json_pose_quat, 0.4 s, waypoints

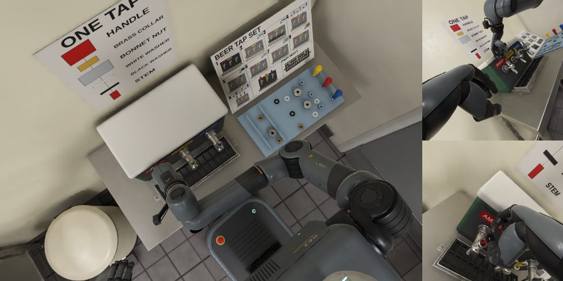R 478 101 1005, 1 0 -100, 100 -9 1, 7, tips 17 29 108, 25 60 109, 6 45 64, -14 43 57. L 330 371 976, 37 -39 -84, -61 59 -54, 22, tips 17 -27 123, 25 -66 124, 6 -66 125, -14 -66 121. Base. Camera 316 44 2107, 15 -13 -98, -65 -76 0
{"right": {"position": [0.478, 0.101, 1.005], "rotation": [0.003, 0.738, 0.675, 0.001], "gripper": 0.007, "thumb": [0.017, 0.029, 0.108], "index": [0.025, 0.060, 0.109], "middle": [0.006, 0.045, 0.064], "ring": [-0.014, 0.043, 0.057]}, "left": {"position": [0.330, 0.371, 0.976], "rotation": [0.100, -0.371, 0.886, -0.260], "gripper": 0.022, "thumb": [0.017, -0.027, 0.123], "index": [0.025, -0.066, 0.124], "middle": [0.006, -0.066, 0.125], "ring": [-0.014, -0.066, 0.121]}, "base": [0.000, 0.000, 0.000]}

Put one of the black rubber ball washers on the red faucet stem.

{"right": {"position": [0.478, 0.101, 0.986], "gripper": 0.000, "thumb": [0.018, 0.035, 0.106], "index": [0.025, 0.054, 0.106], "middle": [0.006, 0.045, 0.065], "ring": [-0.013, 0.043, 0.057]}, "left": {"position": [0.330, 0.371, 0.977]}}
